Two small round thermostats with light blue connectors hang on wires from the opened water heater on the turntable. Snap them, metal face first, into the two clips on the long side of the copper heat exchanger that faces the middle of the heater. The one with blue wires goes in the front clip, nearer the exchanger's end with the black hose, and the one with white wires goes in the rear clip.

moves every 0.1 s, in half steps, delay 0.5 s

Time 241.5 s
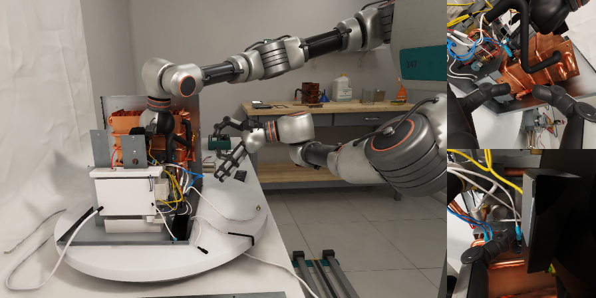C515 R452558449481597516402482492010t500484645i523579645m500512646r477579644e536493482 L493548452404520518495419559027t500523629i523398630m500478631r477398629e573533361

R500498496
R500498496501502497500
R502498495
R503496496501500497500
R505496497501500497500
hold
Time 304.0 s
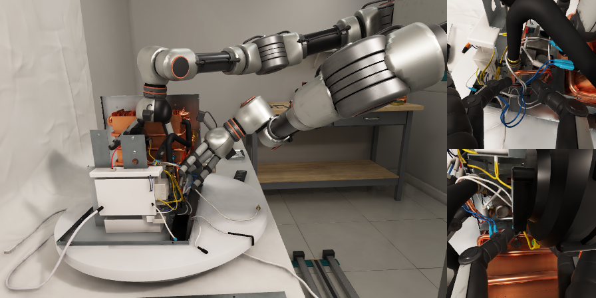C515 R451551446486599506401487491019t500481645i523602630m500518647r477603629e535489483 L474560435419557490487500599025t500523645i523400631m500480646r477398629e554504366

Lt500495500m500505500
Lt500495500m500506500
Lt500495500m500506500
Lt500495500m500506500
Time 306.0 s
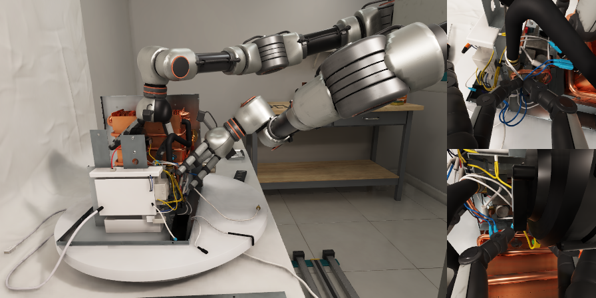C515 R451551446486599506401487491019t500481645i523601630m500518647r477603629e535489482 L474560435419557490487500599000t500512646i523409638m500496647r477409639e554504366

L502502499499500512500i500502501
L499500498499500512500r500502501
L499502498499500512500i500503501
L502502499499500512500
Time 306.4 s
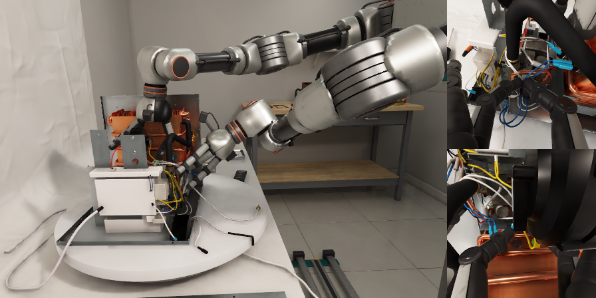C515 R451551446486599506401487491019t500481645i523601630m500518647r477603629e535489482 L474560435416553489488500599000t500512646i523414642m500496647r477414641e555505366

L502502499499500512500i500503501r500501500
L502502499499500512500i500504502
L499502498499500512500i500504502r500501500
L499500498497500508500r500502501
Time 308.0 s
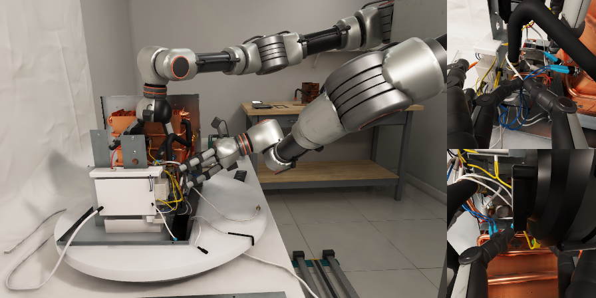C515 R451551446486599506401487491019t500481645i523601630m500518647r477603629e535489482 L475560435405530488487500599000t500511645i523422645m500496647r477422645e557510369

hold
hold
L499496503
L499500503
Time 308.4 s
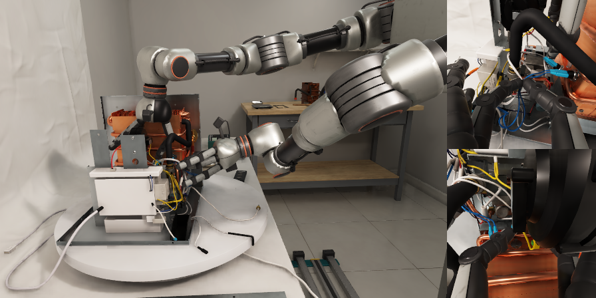C515 R451551446486599506401487491019t500481645i523601630m500518647r477603629e535489482 L474558435404523487487500599000t500510645i523422645m500496647r477422645e558510370

L499502503
L501506502
L500508500
L500508500t500492497m500514494
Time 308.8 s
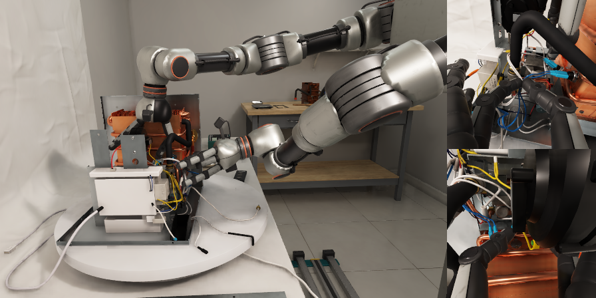C515 R451551446486599506401487491019t500481645i523601630m500518647r477603629e535489482 L474558435403522487487500599000t500510645i523422645m500495647r477422645e558511370

L499510498t500493497m500512495
L499510498m500511495
L499508498500500500500i500499499m500512495r500499500
Lt500491496m500514493
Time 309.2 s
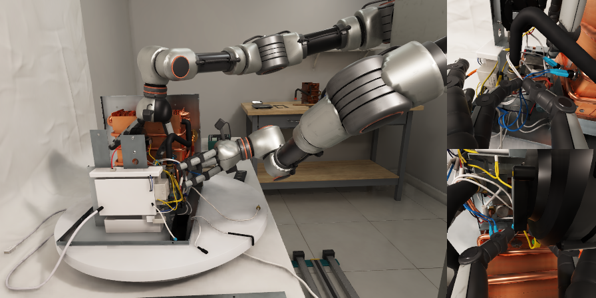C515 R451551446486599506401487491019t500481645i523601630m500518647r477603629e535489483 L474559435403521487487500599000t500510645i523422645m500496647r477422645e559511371

Li500500499m500515493
Lt500490496r500501500
Li500501500
hold
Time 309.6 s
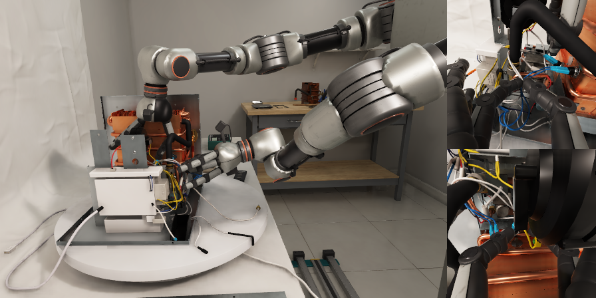C515 R452551446486599506401487491019t500481645i523601630m500518647r477603629e535489483 L475560435403521487487500599000t500510645i523422645m500496647r477422645e559512371

hold
hold
hold
hold
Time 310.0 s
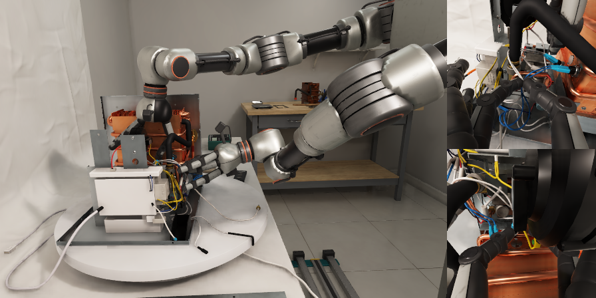C515 R451551446486599506401487491019t500481645i523601630m500518647r477603629e535489482 L475561435403521487487500599000t500511645i523422644m500496647r477422645e559512371

L499500498507498501500
L499500498514498502500t500485493i500497500m500522487r500498499
L499502498514498502500t500479489m500531480
L499500498514496502500t500478488i500499500m500531479r500499500
L501500497517496503500i500502501
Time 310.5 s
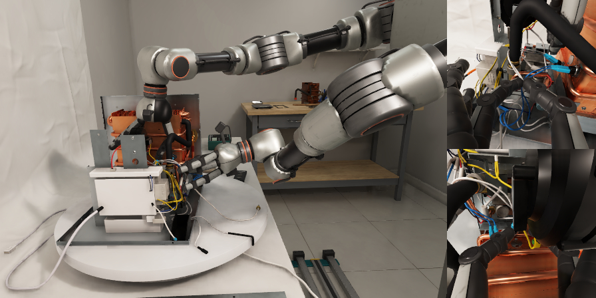C515 R451551446486599506401487491019t500481645i523601630m500518647r477603629e535489482 L475561435403521487487500599000t500511645i523423644m500496647r477422645e559512371

L501500497517496503500i500501500r500501501
L499502498514496502500i500501500
L500500500514496502500i500501500
L501500497516496501500r500501500
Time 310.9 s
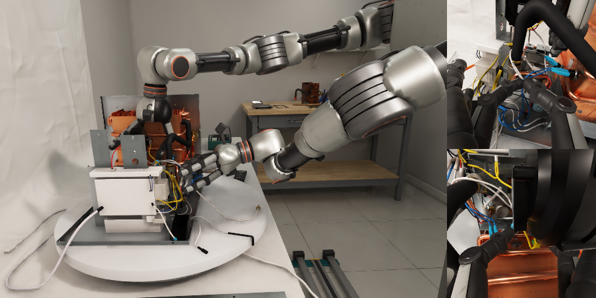C515 R451551446486599506401487491019t500481645i523601630m500518647r477603629e535489482 L474561435403521488486491599000t500510645i523419644m500498647r477421644e560513371

L499500498517496503500
L499500498517496503500
L499500498517496503500
L499500498514498502500
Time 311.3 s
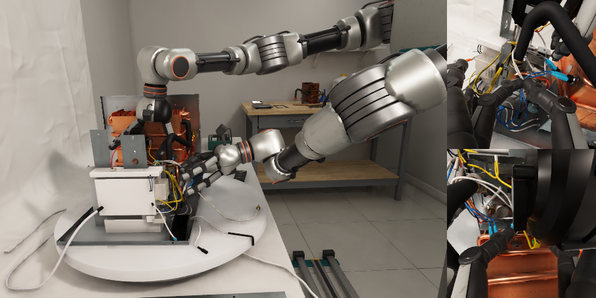C515 R451551446486599506401487491019t500481645i523601630m500518647r477603629e535489483 L475561435403521488483479596000t500510645i523422645m500498647r477421645e560514371

L499500498514498502500
L499502498510498502500
hold
hold
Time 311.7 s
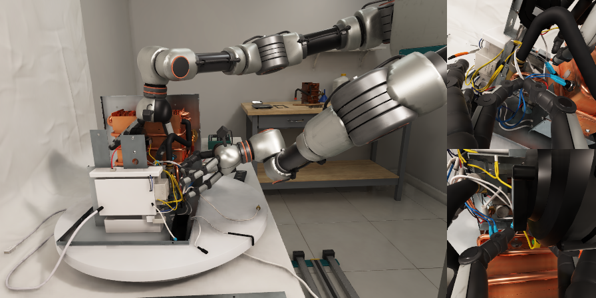C515 R451551446486599506401487491019t500481645i523601630m500518647r477603629e535489482 L475561435403521487481466592000t500510645i523422645m500498647r477421644e561516371

hold
hold
hold
L499500498
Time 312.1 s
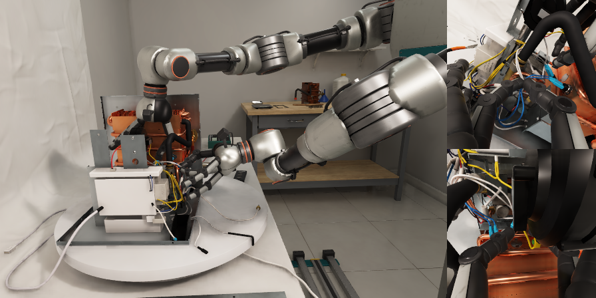C515 R451551446486599506401487491019t500481645i523601630m500518647r477603629e535489482 L475561435403521488480459589000t500510645i523422645m500498647r477420644e562517370

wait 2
Lt500482490i500497499m500525483r500499500
Lt500495496i500488494m500507493r500492496
Lt500509499i500478487m500487499r500483490
Lt500513500i500481487m500481500r500483489
Lt500514501i500486489m500480501r500487491
Lt500512501i500496497m500488501r500491493
Li500495495m500496500
Lt500501500i500496496
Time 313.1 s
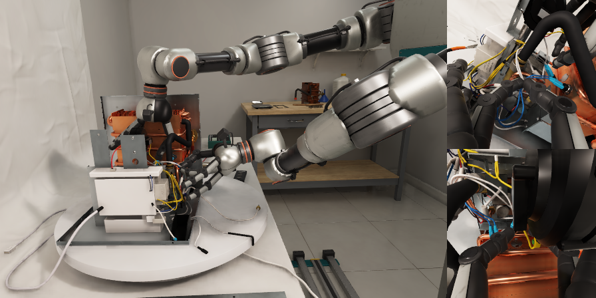C515 R451551446486599506401487491019t500481645i523601630m500518647r477603629e535489482 L474561435403521488480459589000t500510645i523418643m500498646r477418643e562517370

L503496501496500497500t500498500m500501500
L506490499490502494500
R500496500499500498500t500499500m500501500 L508488498487504491500
R500492500498502496500m500500499 L509486500484504490500
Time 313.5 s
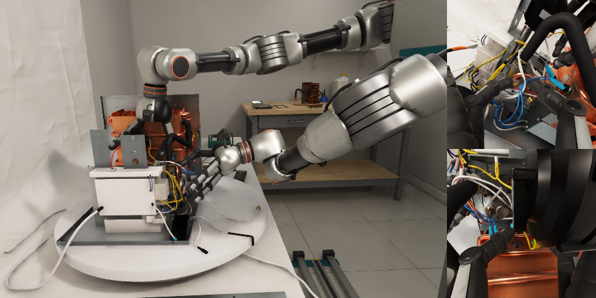C515 R451551446486599506401487491019t500481645i523601630m500518647r477603629e535489482 L474561434403521488480459589026t500523645i523401633m500479646r477400631e562517370

R501490497498502496500t500497500m500502500 L509486500484504490500
R502488499498502496500t500499500m500501500 L509486500485504492500t500501500m500499500
R500486500498504496500t500497500m500503501 L510486497485504492500t500502500m500498500
R500488500498504496500m500502500 L512484497482502491500t500501500m500499500
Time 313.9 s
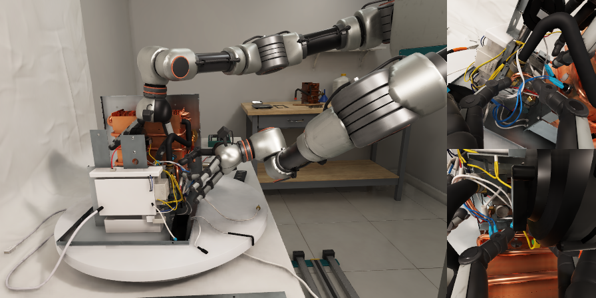C515 R451551446486599506401487491019t500481645i523601630m500518647r477603629e535489482 L475560435403523488480462590028t500524645i523398629m500479646r477398630e561516369

R502488499498502496500m500502500 L512484497480502492500t500504500m500496500
R502488499500500496500 L512484497479502493500t500501500m500499500
R500488500 L512486497479502493500t500505500m500494500
R500488500501500497500 L513486498480502492500t500501500m500499500
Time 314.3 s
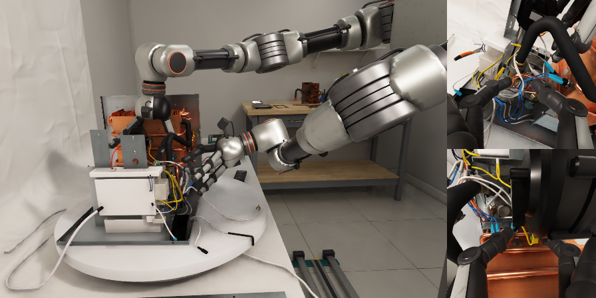C515 R452549446489599504401489493022t500479645i523601630m500519646r477603629e535488481 L477557434405528488480475595027t500523645i523397629m500479646r477398630e558512366

R501488502 L512482497480502492500t500506500m500494500
R502488499500500496500 L512482497480504492500t500502500m500499500
R502490499 L507486497481504494500t500506500m500494500
L499490494484502494500t500502500m500499500
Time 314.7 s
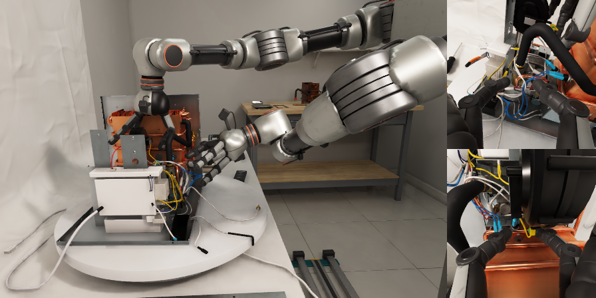C515 R452546446492600504400492495025t500477645i523601630m500521647r477603629e535486479 L480554434406532485481490598032t500526645i523397629m500476646r477398630e556509365

L496494495487500495500t500506500m500495500
L496494495488500497500t500503500m500498500
L496492495488502497500t500506500m500494500
L496492495487502495500t500503500m500497500
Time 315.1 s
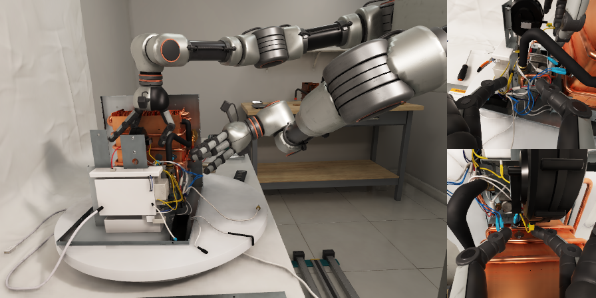C515 R452544446494600504400495495026t500477645i523601630m500521647r477603629e534484477 L483550433408535483484507598040t500530645i523397629m500472647r477398630e554505364

R500500500 L496492495487500495500t500505500m500495500
L496492495488500495500m500497500
L495492498488502495500t500506500m500495500e493478503
L494492496487502495500t500504500m500497500e491472509
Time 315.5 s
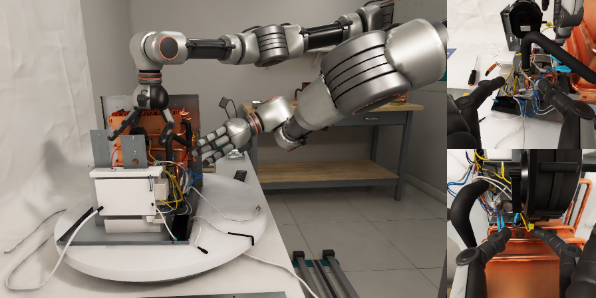C515 R452543446495600504400495495026t500477645i523601630m500521647r477603629e534484477 L482548432409536480485518597048t500534645i523397629m500468647r477398630e553502365

L493496495489502496500t500505500m500495500e494478505
L489498492m500497500
L487500491497500499500t500505500m500494500
L487500491t500505500m500497500
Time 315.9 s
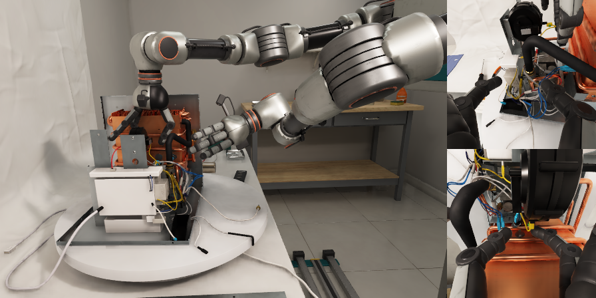C515 R452543446495600504400495494026t500477645i523601630m500521647r477603629e534484477 L481547431410537477487528595056t500538645i523397629m500464647r477398630e552500365

L488502493499500498500t500505500m500495500
L488502493498500496500t500506500m500498500
L487500491m500494500
L487500491497500499500t500506500m500497500e496486500
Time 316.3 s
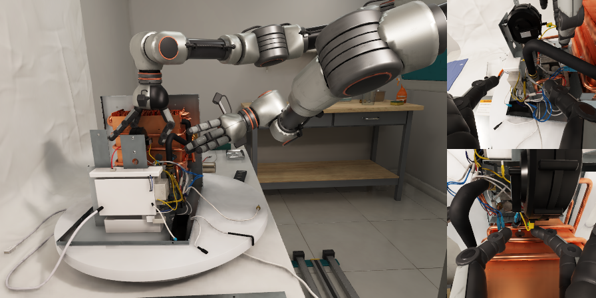C515 R452543446495600504400495495026t500477645i523601630m500521647r477603629e534484477 L480546429411538476489535593065t500542645i523397629m500459647r477398630e551495366

L488502493497500499500m500494500e495484504
L486502494t500509500m500490500e497490504
L486502494499500498500t500508500e498492501
L484504494e499496503
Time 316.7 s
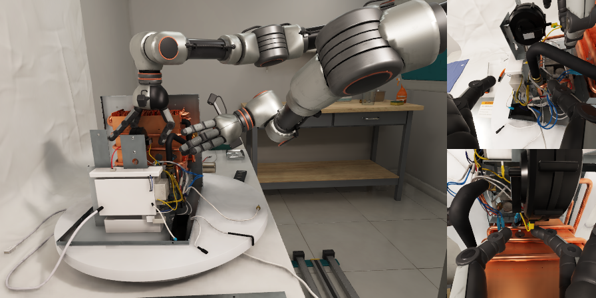C515 R452543446495600504400495494026t500477645i523601630m500521647r477603629e534484477 L477546428411539475490537592075t500547645i523397629m500455647r477398630e551495366

L483506497e501502506
L483508497e501500506
L483508497m500499500
L483506497
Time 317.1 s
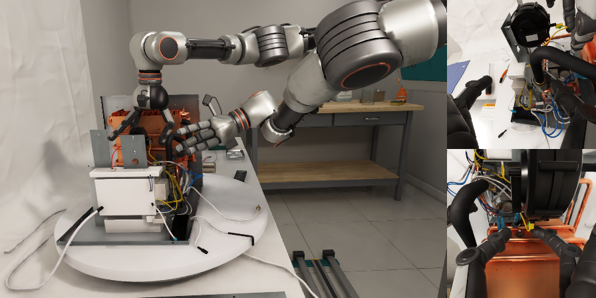C515 R452543446495600504400495495026t500477645i523601630m500521647r477603629e534484477 L474546426412539474490538592087t500553645i523397629m500449647r477398630e550492366

L489506496
hold
hold
hold
